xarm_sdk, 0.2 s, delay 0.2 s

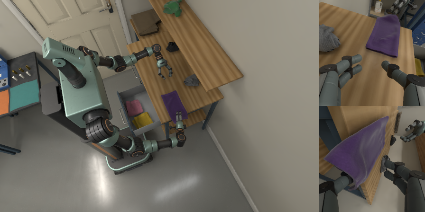R 547 -115 838, 36 86 -36, 0 39 92, 51, tips 0 -35 145, 12 33 147, -12 32 146. L 579 219 909, 9 -73 -68, -96 -24 12, 39, tips 0 28 145, 12 -28 146, -12 -27 147. Base. Camera 282 -607 2148, 10 43 -90, 93 -35 -6
right.set_servo_cartesian([547.2, -115.1, 838.2, 111.6, 8.0, 160.2])
right.set_gripper_position(342)
right.move_thumb(0.0, -35.5, 145.5)
right.move_index(11.5, 32.7, 146.6)
right.move_middle(-11.5, 32.1, 146.5)
left.set_servo_cartesian([578.7, 218.7, 909.4, 170.0, -46.2, -68.8])
left.set_gripper_position(260)
left.move_thumb(0.0, 28.2, 145.3)
left.move_index(11.5, -27.6, 146.4)
left.move_middle(-11.5, -27.4, 146.5)
base.move(0.0, 0.0, 0.0)

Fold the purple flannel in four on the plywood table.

right.set_servo_cartesian([547.1, -116.6, 834.2, 111.6, 8.0, 160.2])
right.set_gripper_position(242)
right.move_thumb(0.0, -27.6, 145.5)
right.move_index(11.5, 24.9, 146.7)
right.move_middle(-11.5, 24.2, 146.5)
left.set_servo_cartesian([578.6, 218.5, 909.5, 170.0, -46.2, -68.8])
left.move_thumb(0.0, 28.0, 145.3)
left.move_index(11.5, -28.5, 146.6)
left.move_middle(-11.5, -27.4, 146.6)
base.move(-0.2, 0.1, 0.0)
